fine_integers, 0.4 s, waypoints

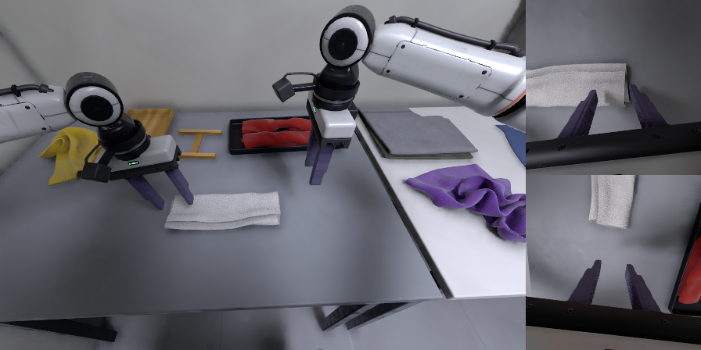R 475 -112 118, 0 0 -100, 100 4 0, 46. L 439 206 54, 2 -13 -99, -12 98 -13, 60. Base. Head 0 48. Camera 149 0 466, 67 0 -74, 0 -100 0
47521,-11229,11829,-21750,-22631,2,4560,43868,20565,5406,-1831,31204,-2072,5995,0,0,0,-11,8386

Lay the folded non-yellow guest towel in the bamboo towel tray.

47471,-11255,11849,-21808,-22681,-54,4559,43668,20765,4006,-629,31282,-2012,5995,-1,4,2,-15,8384
